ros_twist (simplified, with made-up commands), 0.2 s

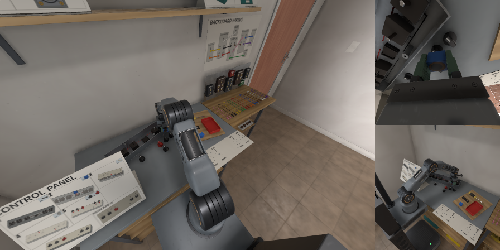R 618 -82 96, 1 1 -100, -35 -94 -1, 35. Base. Camera 8 122 750, 59 -39 -71, -54 -84 0

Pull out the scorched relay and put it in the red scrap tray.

twist: {linear: {x: -0.074, y: -0.223, z: 0.002}, angular: {x: -0.01, y: 0.03, z: -0.90}}
gripper: {position: 0.000}
cmd_vel: {linear: {x: 0.000, y: 0.000}, angular: {z: 0.00}}
